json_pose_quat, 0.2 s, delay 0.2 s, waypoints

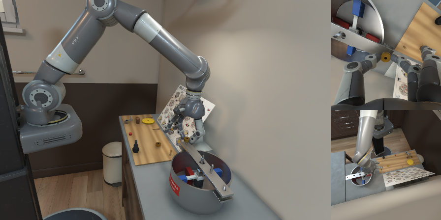R 514 -336 163, 0 0 -100, -10 100 0, 24, tips 0 -25 176, 30 99 175, 0 22 178, -30 99 175. Camera 24 -788 525, 58 73 -36, 80 -59 9
{"arm": {"position": [0.514, -0.336, 0.163], "rotation": [0.002, -0.050, 0.999, 0.001], "gripper": 0.024, "thumb": [0.000, -0.025, 0.176], "index": [0.030, 0.099, 0.175], "middle": [0.000, 0.022, 0.178], "ring": [-0.030, 0.099, 0.175]}}

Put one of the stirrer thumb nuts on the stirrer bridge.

{"arm": {"position": [0.514, -0.337, 0.158], "rotation": [-0.002, -0.050, 0.999, 0.002], "gripper": 0.010, "thumb": [0.000, -0.016, 0.173], "middle": [0.000, 0.008, 0.173]}}
